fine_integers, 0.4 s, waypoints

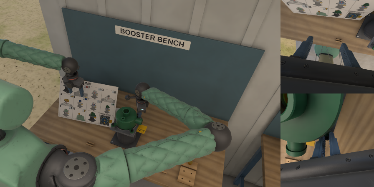R 696 -238 942, -5 5 -100, 89 46 -2, 12. L 617 145 1061, 0 0 -100, -1 -100 0, 68. Base. Camera -151 -510 1997, 68 22 -70, 34 -94 4
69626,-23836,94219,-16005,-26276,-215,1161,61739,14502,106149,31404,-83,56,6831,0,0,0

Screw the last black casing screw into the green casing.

69723,-23848,94133,-21880,-21052,22,0,61781,14538,106160,31405,-81,53,6831,-1,1,-2
